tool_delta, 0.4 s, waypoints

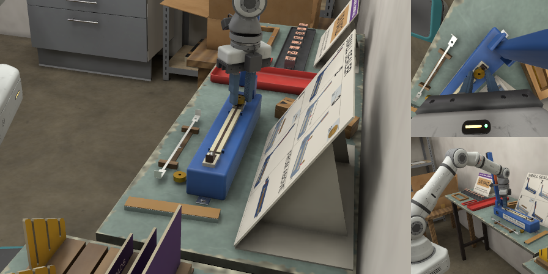R 98 507 1134, -1 100 1, 87 0 50, 27. Base. Camera 592, 2 47 88, 100 -4 0

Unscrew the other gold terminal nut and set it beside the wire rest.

R501496500500500601513 B500500500
